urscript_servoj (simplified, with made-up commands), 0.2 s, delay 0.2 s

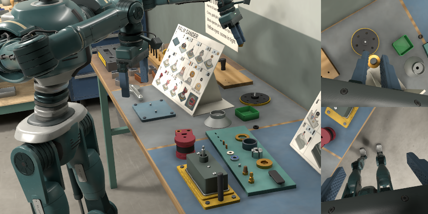R joints 106 41 -87 113 -74 97 -107, 392 -140 328, 0 0 -100, 0 -100 0, 110. L joints 89 81 -84 75 -87 70 -11, 498 582 261, 42 -2 -91, -6 -100 0, 21. Torso joints 510. Base. Camera 1027 -1347 832, -39 84 -39, 92 40 -6
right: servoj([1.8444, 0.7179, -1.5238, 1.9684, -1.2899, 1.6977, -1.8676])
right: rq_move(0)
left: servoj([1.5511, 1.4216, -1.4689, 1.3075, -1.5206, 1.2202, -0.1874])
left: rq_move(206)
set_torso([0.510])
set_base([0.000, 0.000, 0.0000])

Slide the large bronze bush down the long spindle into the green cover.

left: servoj([1.5383, 1.3492, -1.4406, 1.5018, -1.5652, 1.2327, -0.0505])
left: rq_move(255)
set_base([0.000, 0.000, 0.0001])
